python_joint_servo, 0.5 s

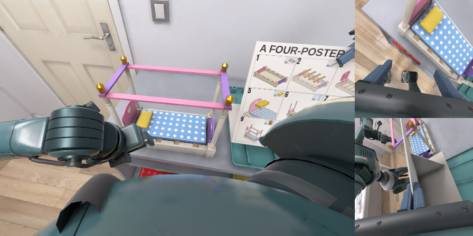R joints 48 115 -52 72 -27 115 -67, 218 -556 328, 10 76 -65, 70 -51 -49, 3. L joints 85 22 -88 133 -115 87 -75, 321 -9 145, 31 -22 -92, -14 -97 19, 96. Torso joints 392. Base. Head -27 49. Camera 99 -35 496, 58 -29 -76, -45 -89 0
right.servo_j([0.832, 2.015, -0.909, 1.250, -0.464, 2.005, -1.174])
right.gripper.move(0.003)
left.servo_j([1.485, 0.379, -1.539, 2.316, -2.008, 1.520, -1.317])
left.gripper.move(0.096)
torso.move(0.392)
base.move(0.000, 0.000, 0.000)
head.move(-0.466, 0.862)

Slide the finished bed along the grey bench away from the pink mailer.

right.servo_j([0.831, 2.014, -0.907, 1.247, -0.462, 2.008, -1.171])
right.gripper.move(0.000)
left.servo_j([1.458, 0.166, -1.744, 2.247, -2.273, 1.463, -1.473])
left.gripper.move(0.090)
head.move(-0.464, 0.862)
